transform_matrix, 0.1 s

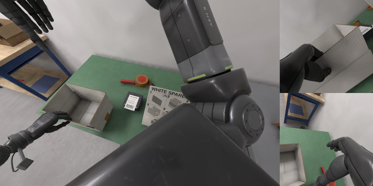R 434 41 542, 0 0 -100, 100 0 0, 96, tips 15 -12 123, 21 106 124, 4 106 125, -13 107 122, -28 104 102. L 372 192 193, 21 -35 -91, -48 78 -41, 0, tips 15 -41 123, 21 -55 124, 3 -53 125, -12 -52 119, -27 -60 108. Base. Head -34 57. Camera 50 -37 676, 45 -30 -84, -55 -83 0
right matrix: 0.000 1.000 -0.002 0.434 1.000 0.000 -0.002 0.041 -0.002 -0.002 -1.000 0.542; gripper: 0.096; thumb: 0.015 -0.012 0.123; index: 0.021 0.106 0.124; middle: 0.004 0.106 0.125; ring: -0.013 0.107 0.122; little: -0.028 0.104 0.102
left matrix: -0.853 -0.478 0.209 0.372 -0.521 0.776 -0.354 0.192 0.007 -0.411 -0.911 0.193; gripper: 0.000; thumb: 0.015 -0.041 0.123; index: 0.021 -0.055 0.124; middle: 0.003 -0.053 0.125; ring: -0.012 -0.052 0.119; little: -0.027 -0.060 0.108
base: 0.000 0.000 0.000
head: -0.587 0.992

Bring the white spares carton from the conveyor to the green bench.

right matrix: 0.000 1.000 -0.003 0.434 1.000 0.000 -0.003 0.042 -0.003 -0.003 -1.000 0.542
left matrix: -0.853 -0.481 0.202 0.374 -0.522 0.778 -0.351 0.191 0.011 -0.405 -0.914 0.168; thumb: 0.014 -0.067 0.110; index: 0.019 -0.034 0.113; middle: 0.004 -0.046 0.121; ring: -0.012 -0.047 0.117
